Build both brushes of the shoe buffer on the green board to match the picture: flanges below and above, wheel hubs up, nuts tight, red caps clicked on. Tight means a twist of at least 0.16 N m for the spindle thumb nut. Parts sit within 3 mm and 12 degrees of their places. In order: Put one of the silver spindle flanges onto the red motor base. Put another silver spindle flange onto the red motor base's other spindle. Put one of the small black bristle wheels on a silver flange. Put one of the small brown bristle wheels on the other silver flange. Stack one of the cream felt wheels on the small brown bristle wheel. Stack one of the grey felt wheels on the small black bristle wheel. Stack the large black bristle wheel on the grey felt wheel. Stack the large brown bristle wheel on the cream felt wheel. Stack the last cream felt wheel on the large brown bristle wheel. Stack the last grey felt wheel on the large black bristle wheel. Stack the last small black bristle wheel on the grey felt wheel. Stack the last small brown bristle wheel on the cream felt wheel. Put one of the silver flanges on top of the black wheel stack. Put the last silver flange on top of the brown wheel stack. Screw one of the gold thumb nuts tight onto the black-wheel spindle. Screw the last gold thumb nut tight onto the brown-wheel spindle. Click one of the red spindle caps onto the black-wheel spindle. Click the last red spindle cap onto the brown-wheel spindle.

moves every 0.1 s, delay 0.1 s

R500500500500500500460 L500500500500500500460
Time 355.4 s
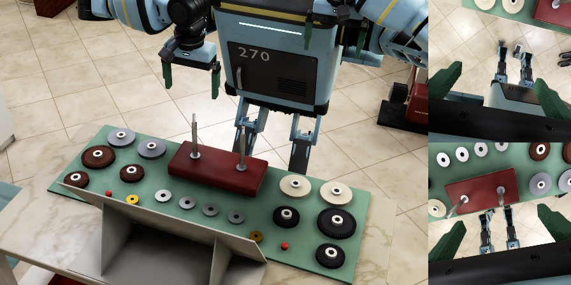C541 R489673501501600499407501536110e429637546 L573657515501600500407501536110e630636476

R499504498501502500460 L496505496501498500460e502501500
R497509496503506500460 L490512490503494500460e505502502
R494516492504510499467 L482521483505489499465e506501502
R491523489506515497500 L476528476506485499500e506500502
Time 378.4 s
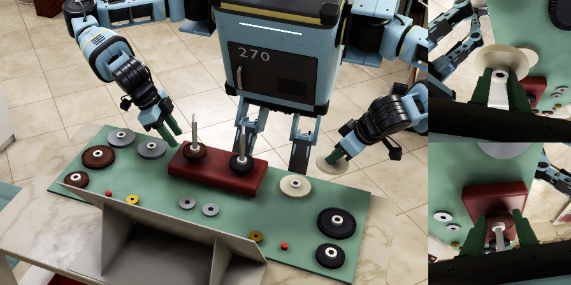C541 R476718509550586491517500599040e409664580 L576712486462587533434500425024e668664496

R469519523500492500500 L465466511
R476515517500493501500 L462469509
R485510510 L458473506
R492506505501498500500 L456476503e457487474
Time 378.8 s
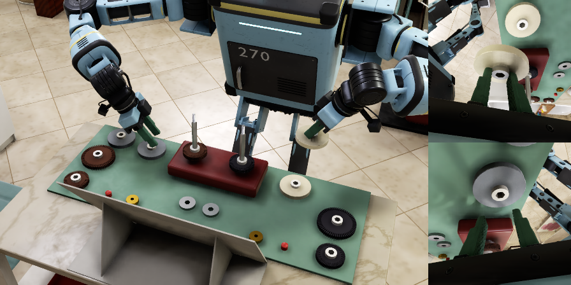C541 R461726519550586497504501600040e407666591 L561697490463587533434500425024e657660485

L454479502500500500500e456484477
L452483502
L451486501
L451489501
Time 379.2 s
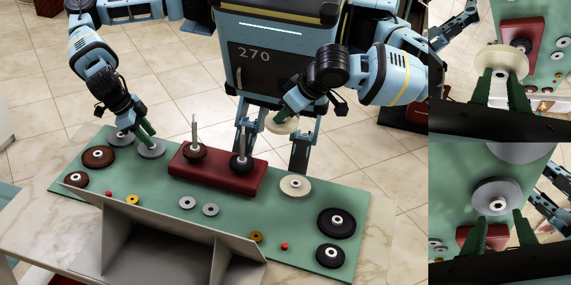C541 R459727520550586499502500600040e407667592 L540688491463587533434500425024e637654475

L450492502
L450494503
L450497506e452492497
L451500508e454494500
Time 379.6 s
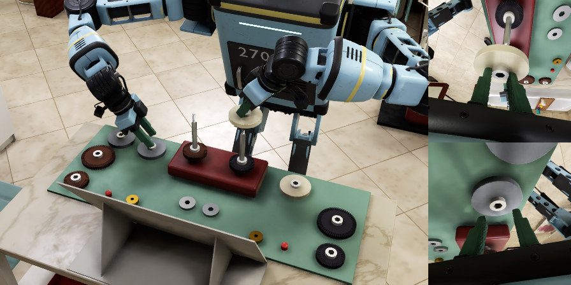C541 R459728520550587499502500600040e407667592 L518684492463587533434500425024e614651470

L452503513e454497503
L455505517e455497506
L464506518
L474506517
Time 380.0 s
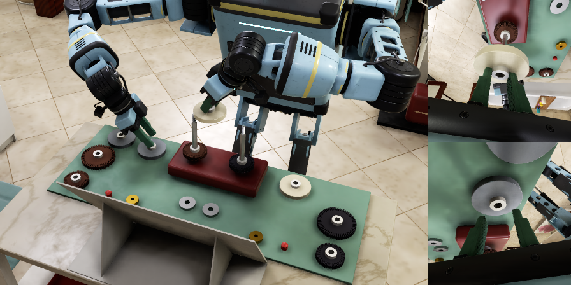C541 R459727520550587499502500600040e407666592 L497685498463587533434500425024e593648471

L485504511
L493502505
L498501502
L499501501501500500500
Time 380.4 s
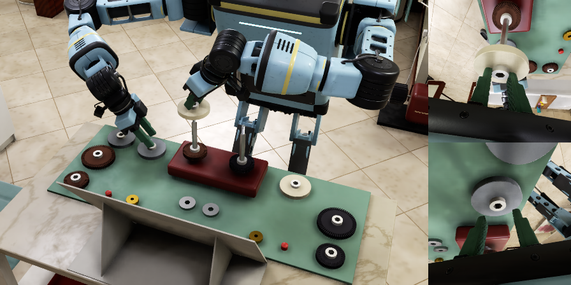C541 R459728520550587499502500600040e407667592 L489687503462587532434500425024e585649473

L500500500
hold
hold
hold
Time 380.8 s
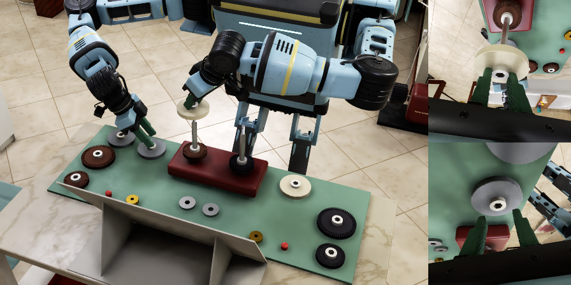C541 R459727520550587499502500600040e407667592 L489687503462587533434500425024e585649473

R500502500 L501504500
R500503500 L501508500
R500504501 L501513500
R500504501 L500516500
R500504500 L500520500
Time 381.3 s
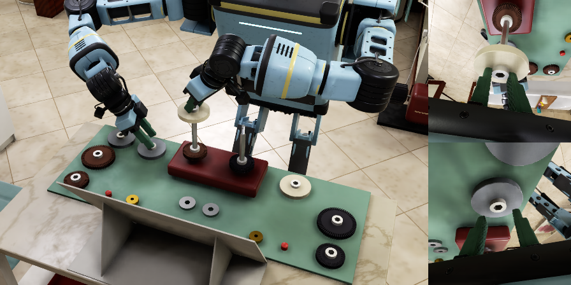C541 R459729520550586499502500600040e407667592 L490690503463587533434500425024e586651473

R500504500 L500523500
R500504500 L500526500
R500504500 L500527499499500500500
R500505500 L500528499
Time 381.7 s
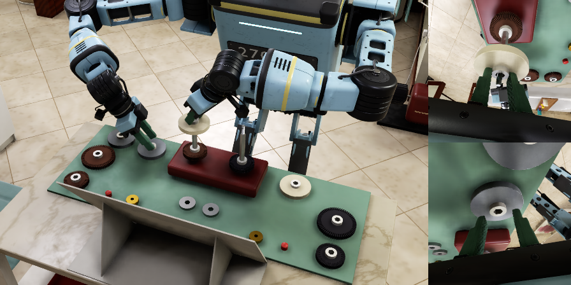C541 R459730520550586499502500600040e407667592 L489700503462586533434500425024e586656472

R500505500 L499528499
R500504500 L500528499
R500503500 L500526499e500511500
R500502500e500497499 L499518499e500506500
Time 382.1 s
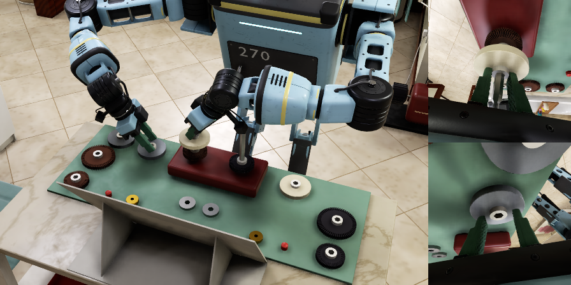C541 R460732520550586499502500600040e407668592 L490713504463587533434500425024e586663472

R500501500 L499510498
L500504498
hold
R499501499499500500460 L499501498500499500516
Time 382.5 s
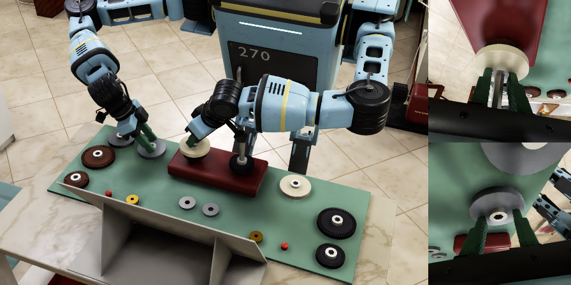C541 R460733520550587499502500600040e407667591 L490718504463587533434500425024e586665472

hold
L500500500500500500500
hold
hold
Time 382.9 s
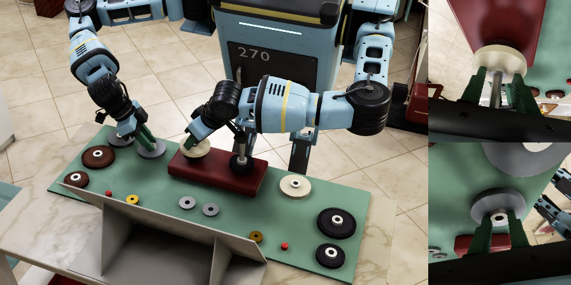C541 R459733520550586498502501600024e407668592 L489718503462587533434500425040e586665472

hold
R500488500 L504491497
R501475500501500500500 L509481492
R502462502501501500500 L517473485
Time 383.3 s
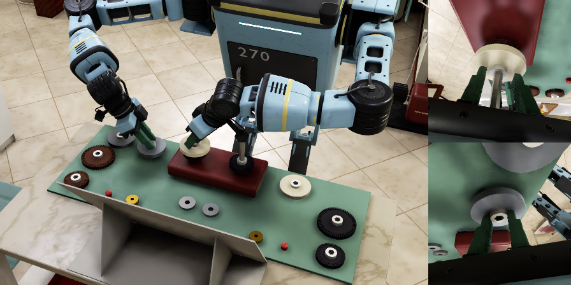C541 R459729520550587498502501600024e407667592 L491715502462587533434500425040e587665472

R504454503500502500500 L524473478
R508450503500502500500 L528480470
R513450502501502500500 L530490464
R518452498501502500500e500484492 L530498460
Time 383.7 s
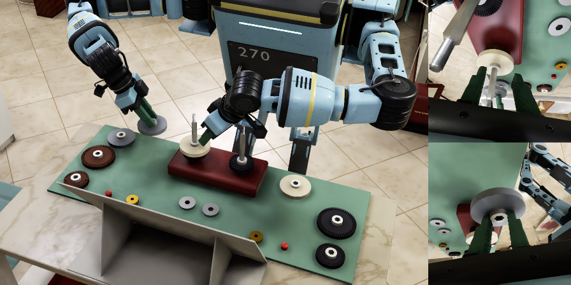C541 R462709522550587497505500600024e407662595 L501706491462587533434500425040e597660470

R524455495500502500500 L530504459e528503499
R530459491 L530509460500500500500e526504500
R534464487500502499500 L530512461e524506501
R538472482 L531516462
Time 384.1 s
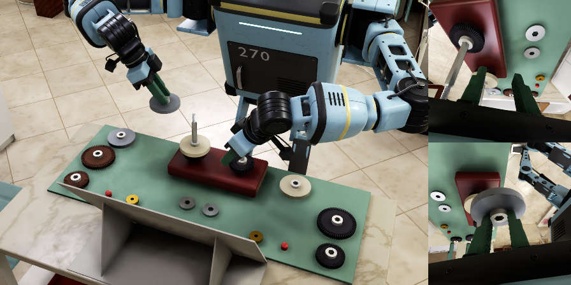C541 R473690519549587496508500600024e407655588 L515708473462587533434500425040e610661469

R542477479500502499500 L531516463
R543483476500502500500 L532518466
R544488475499502500500 L534519468
R544493473499502500500e522487456 L537519471499500500500
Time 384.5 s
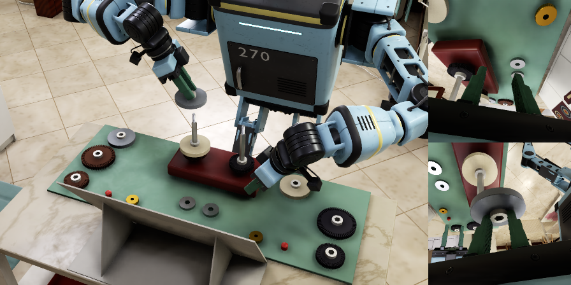C541 R492681510549587495511499599024e412649570 L529716458463587533434500425040e619666470

R543498472500502500500e524489458 L539519475
R543502471500502500500e527492459 L542519480
R542506472499502499500e528495463 L544518485
R535507477499502499500 L547516492
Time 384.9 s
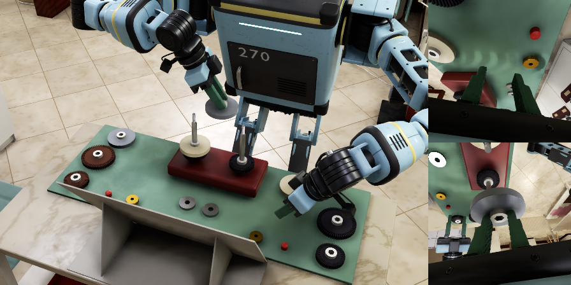C541 R511680497549587494513499599024e423644551 L547724448463587533434500425040e630670473

R527507483499502500500 L548514499
R517505490 L547512508500500500500
R509502495 L545508514
L535505514
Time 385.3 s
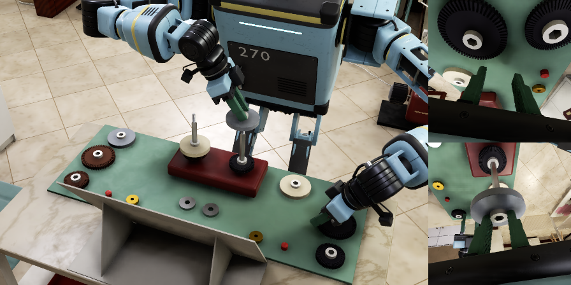C541 R522683491549587492516500599024e432644540 L568730449462587533434500425040e645671479

R500500500 L523503511
L512503506
L505502502
L502501501
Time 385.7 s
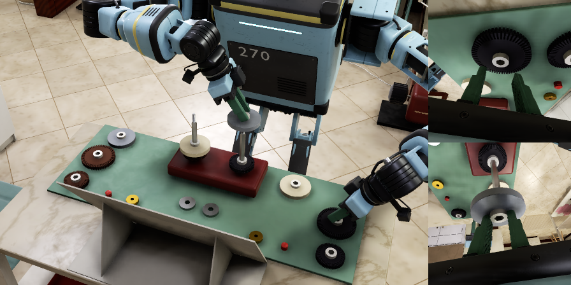C541 R522683490549587492516500599024e433644540 L577731453462587533434500425040e655671485

hold
L500500500
hold
R500501500
R500504501 L500501500
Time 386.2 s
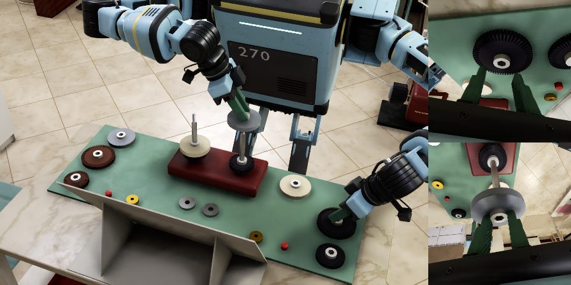C541 R522683490549587492516500599024e433644540 L578731453462587533434500425040e655671485

R500508503 L500503500
R500513502 L500504500
R500517501 L500504500
R500520500 L500504500e500498499
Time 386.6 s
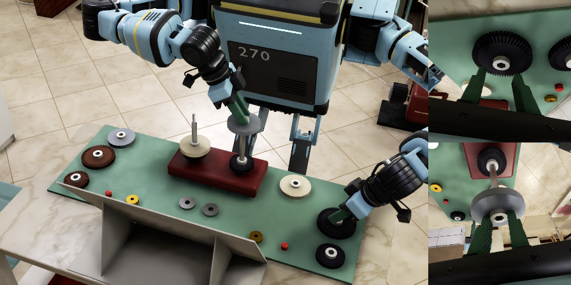C541 R522687491549587492516500599024e432645540 L578732453462587533434500425040e655671485

R500523500e498509500 L500504500
R500526501e498510500 L500504499
R500526501e499512499 L500504499
R500529501e499515499 L500505500
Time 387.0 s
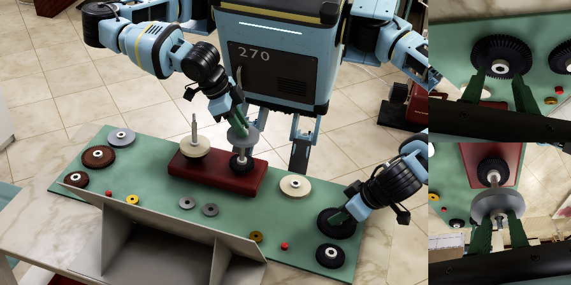C541 R522698491549587492516500599024e432650540 L578734453463587533434500425040e655671485

R500528501e500513499 L500503500
R500527501 L500503500
R501527501 L500504501
R501519501 L500502500
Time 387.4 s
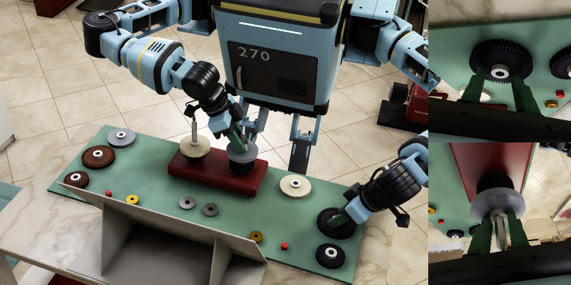C541 R522710491549587492516500599024e432656539 L578736453462587533434500425040e655672485

R500510501
R500503501
R500501501
R500501501501500500516 L500500500500500500460
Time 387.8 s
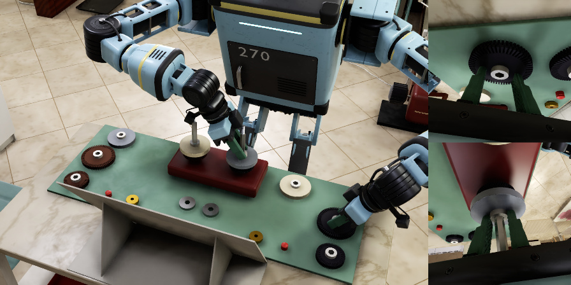C541 R522714491549587492516501599024e432659539 L578736453462587533434500425040e655672485

hold
hold
hold
hold
hold
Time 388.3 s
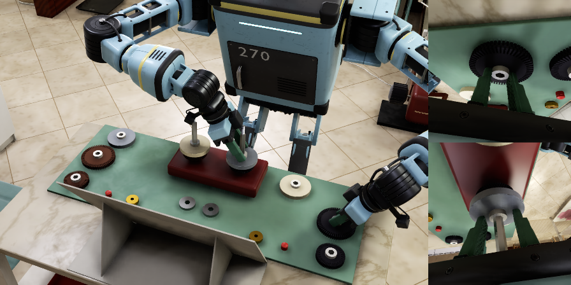C541 R522715491549587492516500599040e432659539 L578736453462587533434500425024e655672485

R495489500 L500491501500501500500
R488479501 L497482503500503500500
R478469498 L488474509500504500500
R470466494500501500500 L477470516500506500500
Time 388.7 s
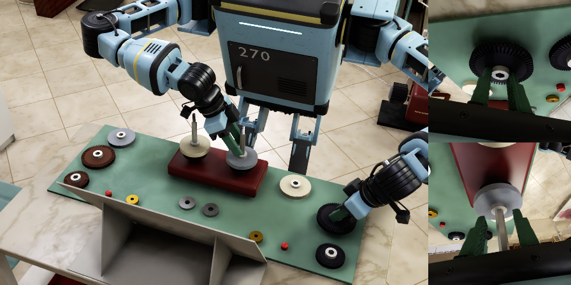C541 R518708491549587492516500599040e430657541 L577731454463587534432500427024e655671485

R463472488 L471467520500507500500
R457484486 L468466522500507500500
R453496490e484500521 L468466522500507500500
R450506498 L469466522501507500500
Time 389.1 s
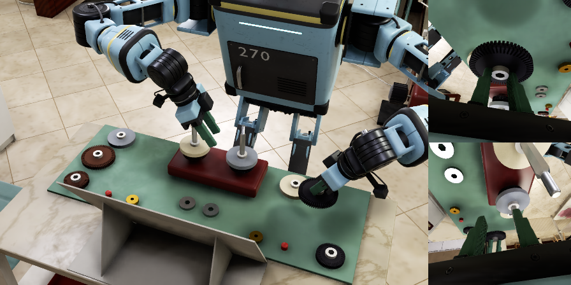C541 R501698486549587491517500599040e424654548 L564717462467587537425500434024e650667481

R450512504500501500500 L469465523501507500500e476485487
R451515509 L469464523500507500500
R452517512 L470464522500507500500
R453517514 L470465522500507500500
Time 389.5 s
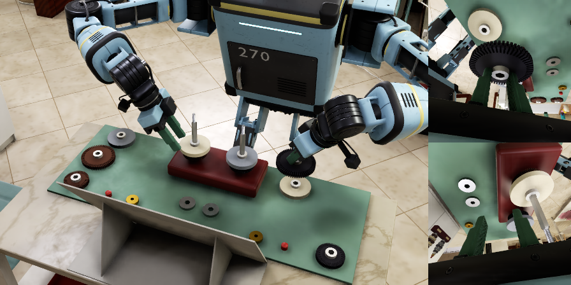C541 R479703489550586491518500598040e416657560 L550701472471587540418500442024e640661476

R453518516 L469467522500508500500
R453519517501501501500e490505528 L466470523501508500500
R454519518e491503528 L463479525501507500500
R456519518e493505527 L461488526500506501500e461490495
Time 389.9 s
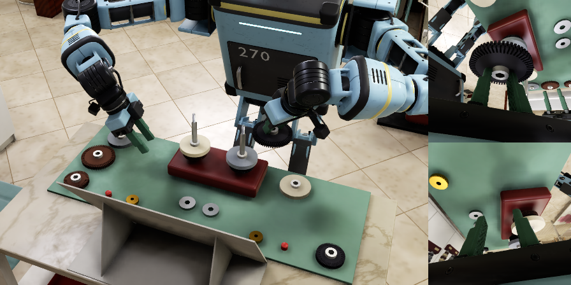C541 R458711496549587491518500598040e411661573 L535687482476587544412500452024e625655471

R456520519e494507525 L466497523500505501500e466494497
R455519519e495505524 L473502518500504500500e472497499
R456521521e497506521 L484505511500503500500
R458518519500501500500e498505519 L491502505
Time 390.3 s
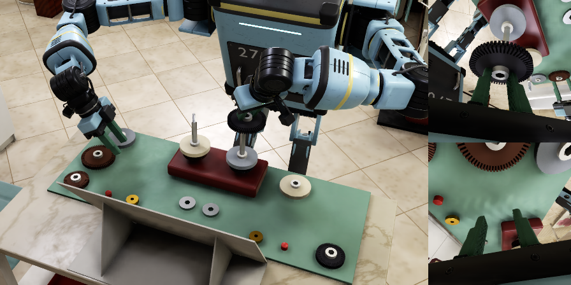C541 R438720504549587491519500598040e408664584 L521686491480587546409500459024e610652470

R465517517e498503514
R473514513
R482507507
R491505504
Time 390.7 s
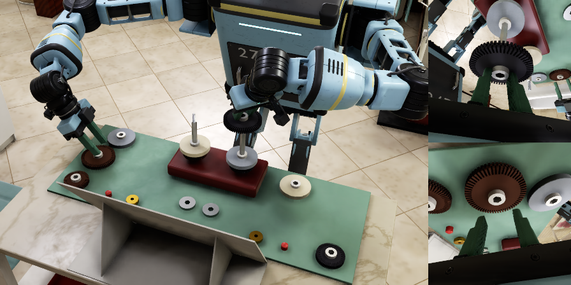C541 R424727511549586490520500598040e407665591 L520687492479587545409500459024e607652469

hold
hold
hold
hold
R500501499 L501504500
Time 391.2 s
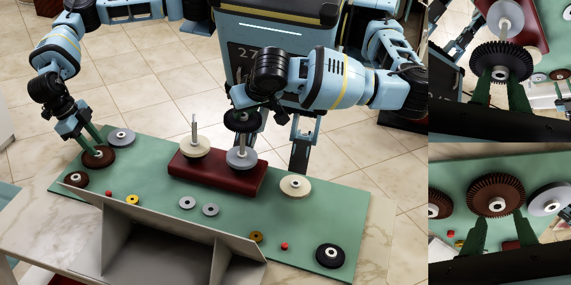C541 R423728511549587490520500598040e407666591 L520687492479587545409500459024e607652469

R500503499 L502508500
R500505500 L502513499
R500505500 L501516499
R500505500 L500520500
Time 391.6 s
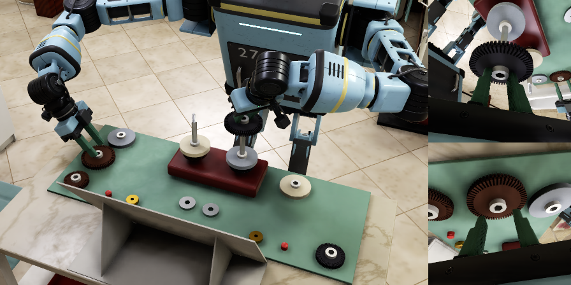C541 R423729511549587490520500598040e407666591 L521690492479587545409500459024e608654469

R500505500 L499523500
R500505500 L499527500
R500505500 L500529499
R500505500 L500531499
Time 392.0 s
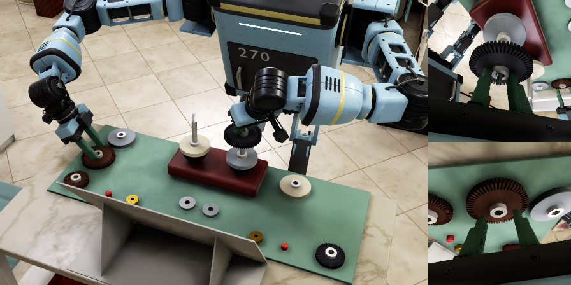C541 R423731511549587490520500598040e407667591 L521700492480587546409500460024e609660469

R500504500 L499529499e500512501
L499520499e500506501
R500501500 L499510499500500500500
L499505499
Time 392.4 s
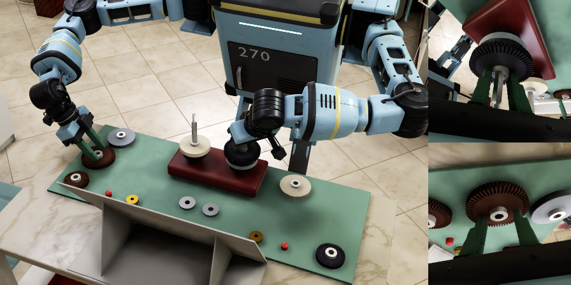C541 R423732511549587490520500598040e407667590 L521712492480587546408500460024e609665469

hold
R499500499500500500460 L500501499500500500516
hold
hold
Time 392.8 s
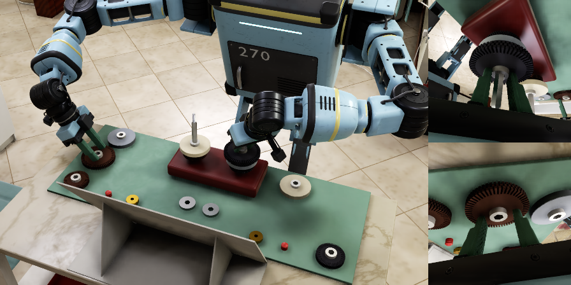C541 R423733511549587490520500598036e407667590 L521713492480586546408500460028e609665469

hold
hold
hold
R501491500500499500500 L501493496500498500500
R503481500500498500500 L504487492500496500500
